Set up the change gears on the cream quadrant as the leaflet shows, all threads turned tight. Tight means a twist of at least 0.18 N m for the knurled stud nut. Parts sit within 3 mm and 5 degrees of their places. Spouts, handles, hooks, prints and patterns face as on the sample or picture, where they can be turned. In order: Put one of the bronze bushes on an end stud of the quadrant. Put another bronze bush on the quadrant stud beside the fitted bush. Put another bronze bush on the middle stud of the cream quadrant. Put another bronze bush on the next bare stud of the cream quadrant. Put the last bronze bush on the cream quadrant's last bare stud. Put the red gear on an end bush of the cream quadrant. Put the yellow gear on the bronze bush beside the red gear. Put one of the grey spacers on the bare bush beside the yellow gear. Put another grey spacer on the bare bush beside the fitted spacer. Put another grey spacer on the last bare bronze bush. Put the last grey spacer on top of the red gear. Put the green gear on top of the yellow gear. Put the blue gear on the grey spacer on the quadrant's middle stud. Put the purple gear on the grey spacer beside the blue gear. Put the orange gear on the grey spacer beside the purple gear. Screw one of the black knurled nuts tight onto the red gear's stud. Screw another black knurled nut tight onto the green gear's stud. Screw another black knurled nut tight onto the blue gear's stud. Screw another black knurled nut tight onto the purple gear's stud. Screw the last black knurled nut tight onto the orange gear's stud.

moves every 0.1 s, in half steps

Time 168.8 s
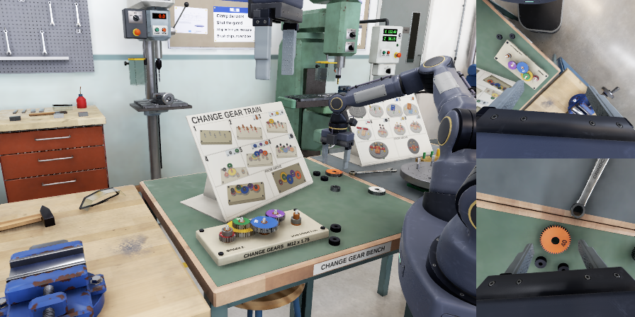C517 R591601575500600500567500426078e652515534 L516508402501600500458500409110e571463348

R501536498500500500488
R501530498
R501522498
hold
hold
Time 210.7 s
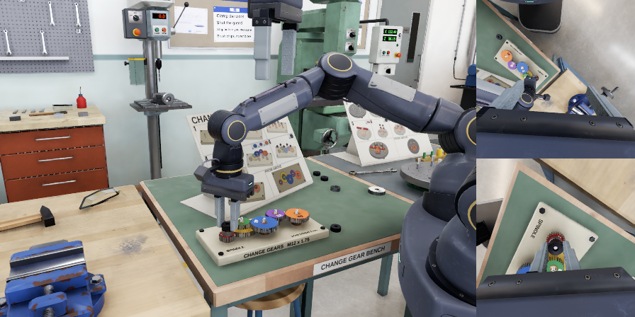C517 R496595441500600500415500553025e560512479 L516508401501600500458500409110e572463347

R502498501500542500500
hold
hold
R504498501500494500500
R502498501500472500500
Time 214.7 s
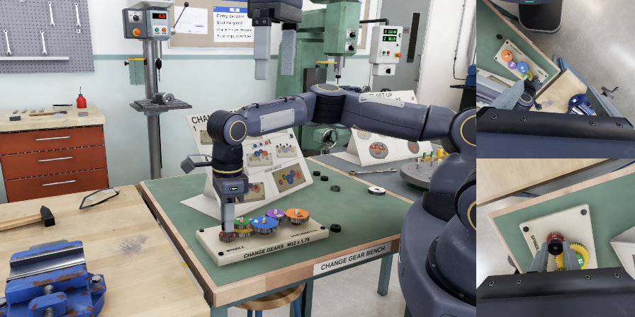C517 R496595441500600500474500597025e558531488 L516508401501600500458500409110e572463347

R502498501500526500500
R502498501500556500500
R502498501500584500500e501496498
R502498501499600502500
R502498501499608502500e499494498
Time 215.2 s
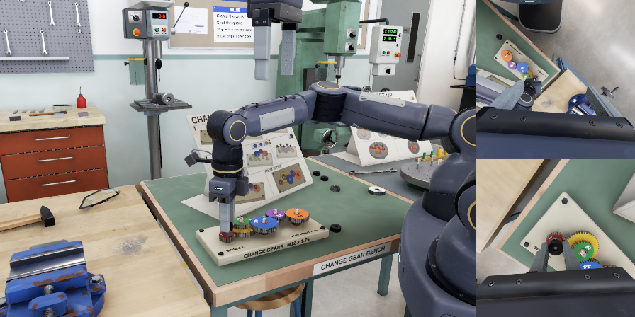C517 R496596441500600500537500593025e558529488 L516508401501600500458500409110e572463347

R502498501500610500500
R502498501500608500500e499494496
R502498501500610500500
R502498501500612500500e501494498
R502498501500612500500
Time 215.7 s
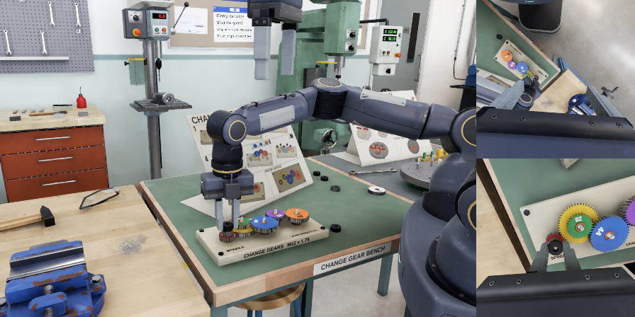C517 R496596441500600500598500520025e558527487 L516508401501600500458500409110e571463347

R502498501502610501500
R502498501502610501500e501494496
R502498501500610500500
R502498501499610502500
R502498501500608500500
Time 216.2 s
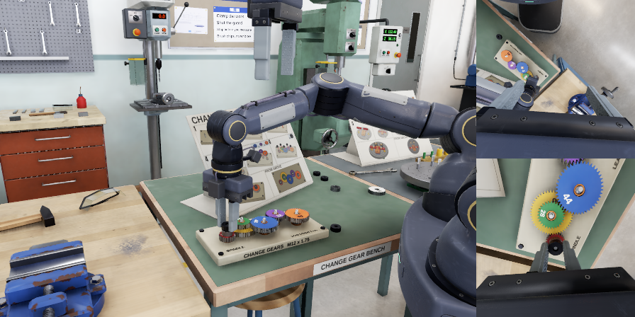C517 R495596441500600500570500429024e558524486 L516508401501600500458500409110e571463347

R502498501500608500500e501492496
R502498501500612500500
R502498501500610500500
R502498501500610500500e502488494
R502498501502610501500
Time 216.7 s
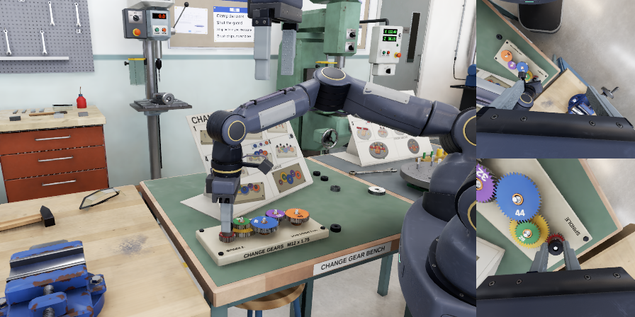C517 R495596441500600500477500403024e559521485 L516508401501600500458500409110e571463347

R502498501502610501500e500490492
R502498501500608500500
R502498501500608500500
R502498501500612500500e502486492
R502498501502610501500
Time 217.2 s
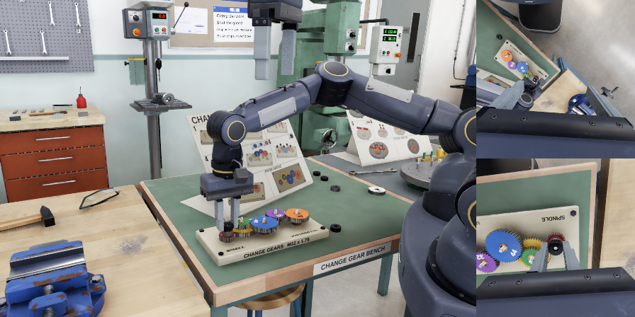C517 R496596441500600500406500466024e559517482 L516508401501600500458500409110e571462347

R502498501502610501500
R502498501500610500500e501488490
R502498501499608502500
R502498501499592502500
R502498501502572501500e501492490
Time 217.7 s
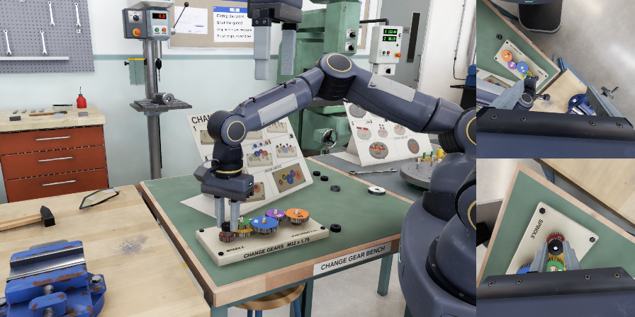C517 R496596441500600500415500553024e560513480 L516508401501600500458500409110e571462347

R502498501502542501500
hold
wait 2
R502498501500500500510
hold
hold
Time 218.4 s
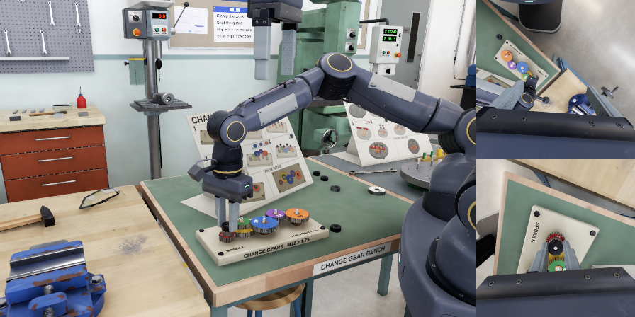C517 R496596441500600500423500563028e560512479 L516508401501600500458500409110e571463347

hold
hold
hold
R502498499499486502500
R502498499499460502500
R504498501500430500500
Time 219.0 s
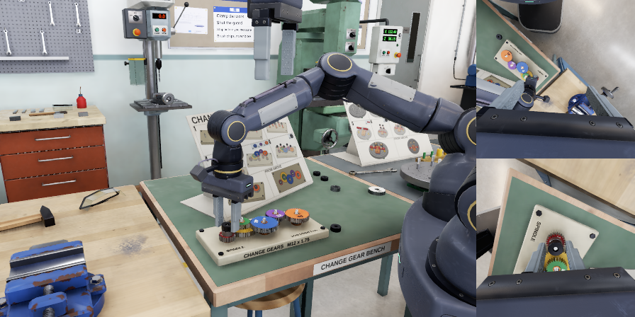C517 R495596441500600500415500553034e560512479 L516508401501600500458500409110e571463347

R504500501501408498500e497520512
R502500501500396500500
R501498502500390500500
R502498501500388500500e497518510
R502498499500392500500
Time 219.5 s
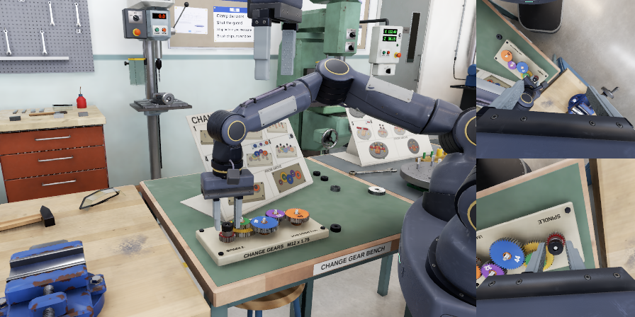C517 R495596441500600500406500465034e559516482 L516508401501600500458500409110e571462347

R504500501500390500500
R504498501500388500500e497518510
R502498501500390500500
R502498501500388500500
R502498501500390500500e498520508
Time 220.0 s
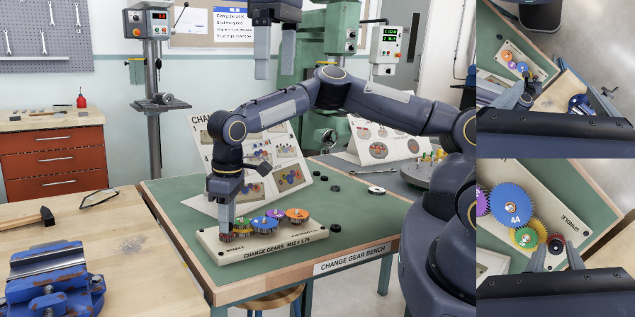C517 R496596441500600500479500402034e559520484 L516508401501600500458500409110e572462347

R502498499500392500500
R502500501500392500500
R502498501500392500500e497514503
R502500501500390500500
R502500501500390500500
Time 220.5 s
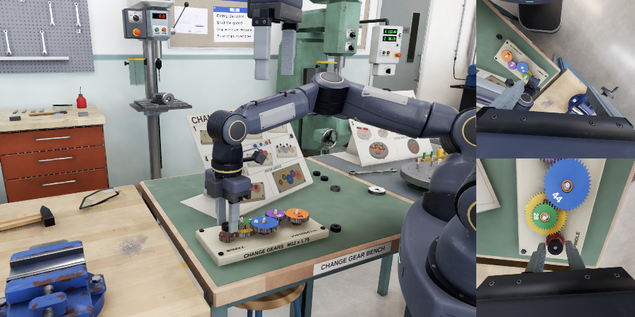C517 R495596441500600500570500429034e558524486 L516508401501600500458500409110e571463347

R504498501500390500500e497514503
R504498501500392500500
R502498501500388500500
R502498499500390500500e498514501
R502498499500392500500
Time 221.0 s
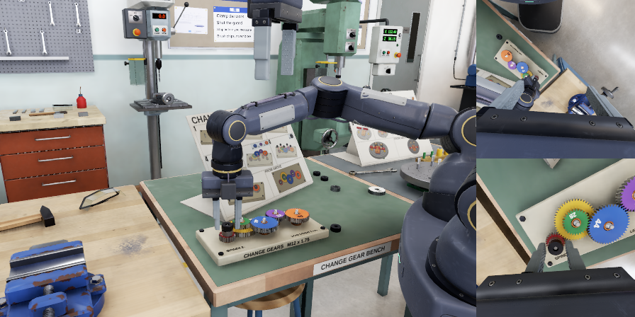C517 R496595441500600500598500520034e558527487 L516508401501600500458500409110e572463347

R502500501500390500500
R502498501500392500500e501514504
R502498501500390500500
R502500501500390500500
R502498501499390502500e498508501
